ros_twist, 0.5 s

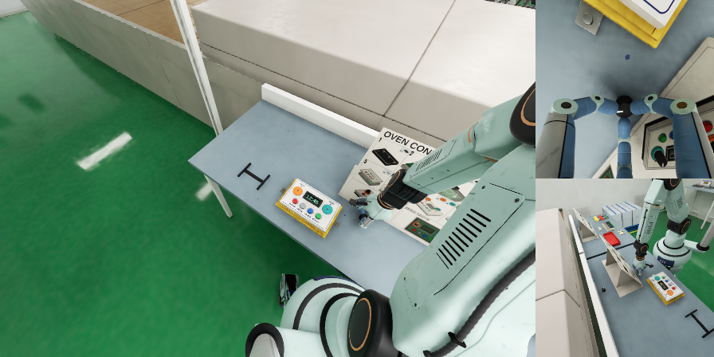R 311 -125 866, 0 0 -100, 87 -50 0, 20, tips 0 -19 131, 15 8 132, -16 8 132. Base. Camera 38 218 1536, 51 6 -86, 12 -99 0

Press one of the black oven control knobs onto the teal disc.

twist: {linear: {x: 0.000, y: 0.000, z: 0.060}, angular: {x: 0.00, y: 0.00, z: 0.00}}
gripper: {position: 0.004}
thumb: {thumb_x: 0.000, thumb_y: 0.008, thumb_z: -0.001}
index: {index_x: -0.010, index_y: -0.005, index_z: -0.004}
middle: {middle_x: 0.010, middle_y: -0.006, middle_z: -0.005}
cmd_vel: {linear: {x: 0.000, y: 0.000}, angular: {z: 0.000}}
